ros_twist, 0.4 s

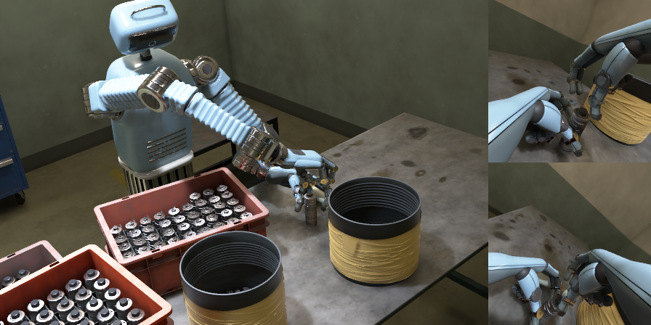R 643 147 925, 0 0 -100, 28 96 0, 50, tips 16 56 128, 26 122 127, 7 122 127, -9 63 71, -21 61 63. L 633 143 856, 71 -46 -53, -50 -86 8, 58, tips 16 -52 128, 25 -126 127, 7 -126 127, -9 -63 71, -21 -62 61. Camera 1718 -818 1793, -72 50 -47, 61 79 -10

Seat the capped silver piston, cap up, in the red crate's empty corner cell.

right_twist: {linear: {x: -0.009, y: -0.019, z: -0.002}, angular: {x: 0.02, y: 0.02, z: 0.00}}
right_gripper: {position: 0.050}
right_thumb: {thumb_x: 0.000, thumb_y: 0.000, thumb_z: 0.000}
right_index: {index_x: 0.000, index_y: 0.000, index_z: 0.000}
right_middle: {middle_x: 0.000, middle_y: 0.000, middle_z: 0.000}
right_ring: {ring_x: 0.000, ring_y: 0.000, ring_z: 0.000}
right_little: {little_x: 0.000, little_y: 0.000, little_z: 0.000}
left_twist: {linear: {x: -0.061, y: 0.039, z: 0.065}, angular: {x: 0.00, y: 0.00, z: 0.00}}
left_gripper: {position: 0.058}
left_thumb: {thumb_x: 0.000, thumb_y: 0.000, thumb_z: 0.000}
left_index: {index_x: 0.000, index_y: 0.000, index_z: 0.000}
left_middle: {middle_x: 0.000, middle_y: 0.000, middle_z: 0.000}
left_ring: {ring_x: 0.000, ring_y: 0.000, ring_z: 0.003}
left_little: {little_x: 0.001, little_y: 0.003, little_z: 0.002}
